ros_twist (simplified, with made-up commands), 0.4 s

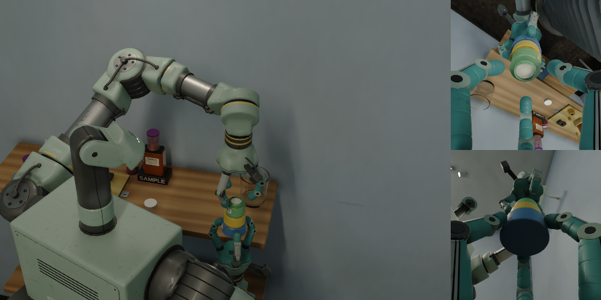R 373 -101 160, 0 0 100, 79 62 0, 52, tips 0 -34 146, 26 18 146, -33 15 147. L 375 -94 262, 0 1 -100, -100 6 0, 60, tips 0 38 147, 33 -19 147, -33 -19 147. Base. Camera -537 -597 1165, 69 40 -60, 53 -85 3

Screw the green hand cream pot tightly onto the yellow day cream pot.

right_twist: {linear: {x: 0.000, y: -0.001, z: -0.001}, angular: {x: 0.00, y: 0.00, z: -1.30}}
right_gripper: {position: 0.037}
right_thumb: {thumb_x: 0.000, thumb_y: 0.000, thumb_z: 0.000}
right_index: {index_x: 0.001, index_y: -0.004, index_z: -0.001}
right_middle: {middle_x: 0.003, middle_y: 0.002, middle_z: -0.001}
left_twist: {linear: {x: 0.034, y: 0.090, z: 0.048}, angular: {x: 0.06, y: 0.03, z: 1.77}}
left_gripper: {position: 0.061}
left_thumb: {thumb_x: 0.000, thumb_y: 0.000, thumb_z: 0.000}
left_index: {index_x: 0.000, index_y: 0.000, index_z: 0.000}
left_middle: {middle_x: 0.000, middle_y: 0.000, middle_z: 0.000}
cmd_vel: {linear: {x: 0.000, y: 0.000}, angular: {z: 0.000}}
